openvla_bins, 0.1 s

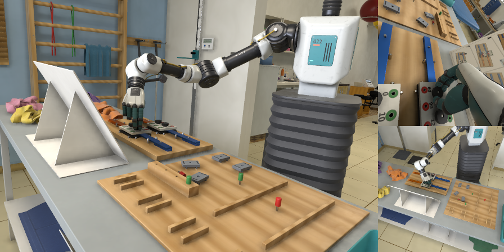R -188 -2 1019, -7 97 24, 10 25 -96, 17, tips 15 31 124, 23 65 125, 6 62 125, -10 40 63, -21 39 56. Base. Camera 315, 7 -97 -24

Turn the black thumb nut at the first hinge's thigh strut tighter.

128 128 128 127 147 134 6 128 128 128 128 128 128 128 128 128 128 128 128 128 128 128 128 128 128
